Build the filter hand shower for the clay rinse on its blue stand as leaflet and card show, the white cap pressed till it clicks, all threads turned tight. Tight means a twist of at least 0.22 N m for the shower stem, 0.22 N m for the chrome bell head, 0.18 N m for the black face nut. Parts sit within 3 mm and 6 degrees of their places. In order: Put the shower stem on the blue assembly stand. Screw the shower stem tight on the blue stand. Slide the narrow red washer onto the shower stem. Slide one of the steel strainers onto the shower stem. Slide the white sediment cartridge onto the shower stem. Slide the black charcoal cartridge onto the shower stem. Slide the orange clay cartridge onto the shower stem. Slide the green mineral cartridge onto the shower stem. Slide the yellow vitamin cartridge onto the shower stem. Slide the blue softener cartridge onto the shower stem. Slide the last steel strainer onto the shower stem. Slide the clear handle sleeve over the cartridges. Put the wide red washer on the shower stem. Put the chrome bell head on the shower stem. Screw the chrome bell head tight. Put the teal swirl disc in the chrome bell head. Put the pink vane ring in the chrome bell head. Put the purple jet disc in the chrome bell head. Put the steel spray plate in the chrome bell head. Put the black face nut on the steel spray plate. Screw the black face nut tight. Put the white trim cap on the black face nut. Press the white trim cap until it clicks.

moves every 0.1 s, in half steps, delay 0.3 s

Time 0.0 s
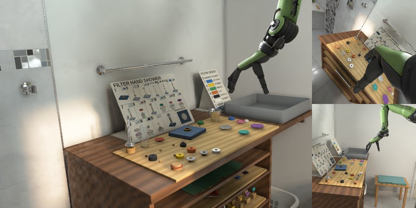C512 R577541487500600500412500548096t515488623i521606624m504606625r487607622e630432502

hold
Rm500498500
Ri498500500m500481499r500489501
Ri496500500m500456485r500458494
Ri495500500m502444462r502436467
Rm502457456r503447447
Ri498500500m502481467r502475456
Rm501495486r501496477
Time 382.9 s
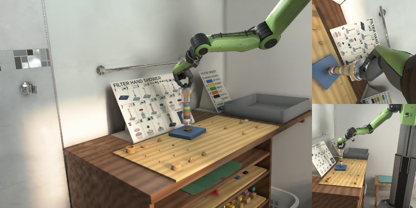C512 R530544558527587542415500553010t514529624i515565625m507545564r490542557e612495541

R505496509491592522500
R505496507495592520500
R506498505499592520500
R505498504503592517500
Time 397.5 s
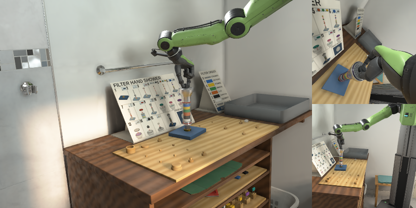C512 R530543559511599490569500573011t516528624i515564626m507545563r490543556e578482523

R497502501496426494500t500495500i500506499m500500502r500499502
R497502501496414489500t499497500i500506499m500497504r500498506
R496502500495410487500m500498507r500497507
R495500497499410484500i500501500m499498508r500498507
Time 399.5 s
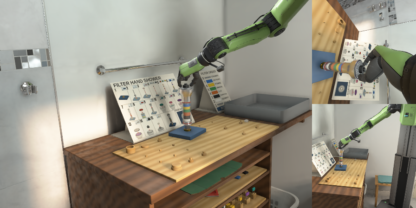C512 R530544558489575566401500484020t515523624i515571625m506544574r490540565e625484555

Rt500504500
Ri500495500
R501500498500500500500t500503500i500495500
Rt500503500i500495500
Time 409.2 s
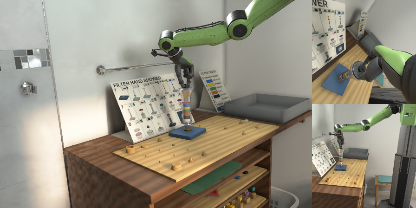C512 R530543559512599491560500580015t517526624i516568626m507545563r490542556e579484523

R496502498500408482500t499499500m499500506
R495502496503410481500t499501500m499500506r500500504
R496502494506410478500t499507499i500495499m500499503r500500501
R496502494509412478500t500509499i500492499m500500498r500501498
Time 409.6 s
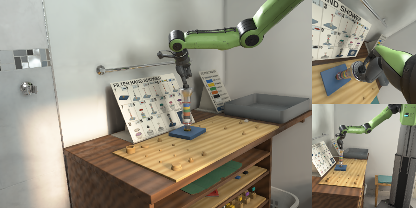C512 R530543559525597500501500600020t516523624i516572625m506544569r490540563e591492529

R497502492514412480500t501509499i501491499r500500497
R500504491518412482500t500495501i500502501m500500502r500500501
R503504490521412484500t499493501i499505501m500500502
R504504491524412487500t499492501i499506501m500500502r500500503
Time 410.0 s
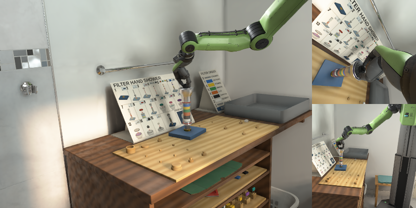C512 R530544559532593520447500585014t515527623i516569624m506543573r490540565e602495535

R505504494527412491500t499494501i499502501m500500501
R509506495525416494500t500499500
R509506495518428500500t500501500i500499500
R507504495511442501500
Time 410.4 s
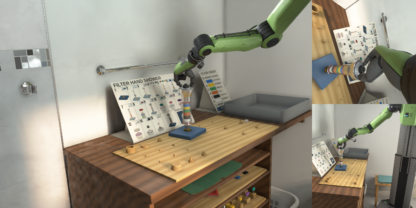C512 R530544558520583551407500536020t515522624i515571625m506543573r490540565e615494543

R504502497504468500500
Rt500501500
hold
R501502498500500500500
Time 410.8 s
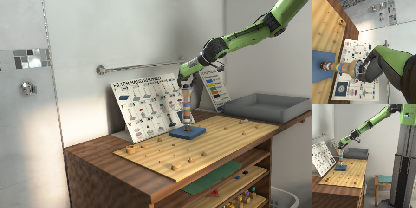C512 R530544558487574566402500481021t515521625i515572626m506543574r490540566e625484555

hold
hold
Rt500505500i500495500
Rt500506500
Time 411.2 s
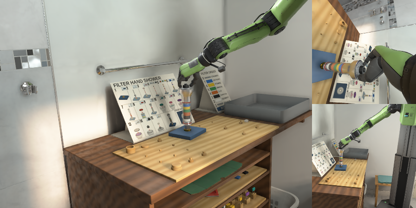C512 R530544558486574566402500479020t515522625i515572626m506543574r490540566e626482556

Ri500494500
Rt500505500i500494500
Rt500501500i500494500
Ri501493500
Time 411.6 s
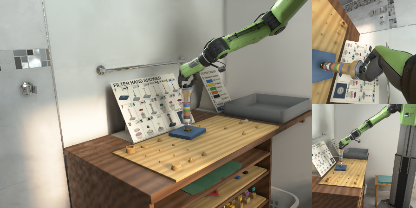C512 R530544558486574565402500479016t514525625i515569626m506543574r490540566e626482556

Rt501507498i501493498
Rt502514496i502487496m500500497r500500497
R502500501500502500500t502519494i502483494
R500500500498508499500t501512497i501489497m500500497r500500497
R497500501496520500500t501508498i501492498m500500497r500500497
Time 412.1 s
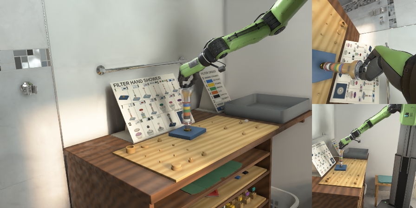C512 R530544558486574565402500479012t514527625i515565626m506543574r490540566e626482556

R495498502491548500500m500500497r500500497
R491498505482574500500t501509498i501490497m500500497
R490498506476586504500t501511497i502487496m500500497r500500497
R492496507474588507500t501513497i502486496m500500497
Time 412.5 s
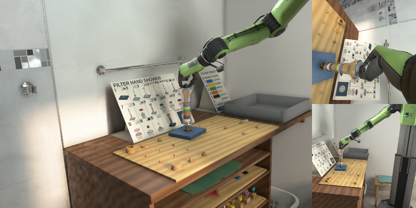C512 R530544558493576565401499490011t515529624i515565626m506543570r490540562e625484555

R497496510474588512500t503515496i503485496m500500497r500501497
R499498511477588515500t503517495i503484495m500500497
R501498512480588517500t503518495i503483495m500501498r500501498
R502500510484590519500i502483494m500501498r500501499
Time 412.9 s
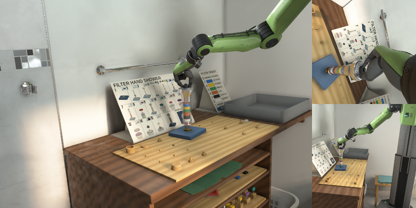C512 R530544558524586545412500548011t514528624i515565625m506543566r490541559e614495542

R505500509489590522500m500501499
R505500507494590522500
R506500505497590519500r500501499
R506500505500592518500
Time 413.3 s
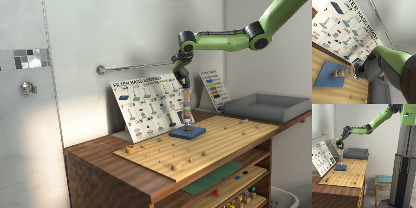C512 R530544559531594514459500591011t514529624i515565625m506544563r490542556e601495534

R507500504504592515500
R505500503505590512500
R504500500505578509500
R504500500505562504500
